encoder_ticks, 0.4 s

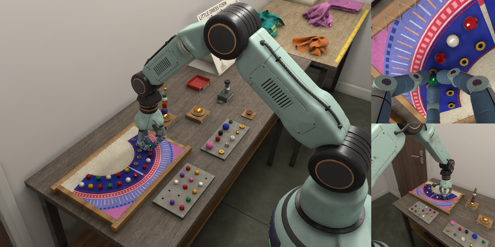R joints 24 41 90 4 42 -33, 488 -225 858, -1 0 -100, 99 11 -1, 12, tips 0 -14 145, 12 7 145, -12 7 145. Torso joints 278. Base. Camera 244 612 1646, 11 -77 -62, -98 -18 5
2319,2520,3074,2099,2526,1672,12,0,-14,145,12,7,145,-12,7,145,278,0,0,2048

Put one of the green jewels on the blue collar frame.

2318,2533,3073,2100,2512,1671,0,0,-11,144,7,5,143,-7,6,143,278,0,0,2048
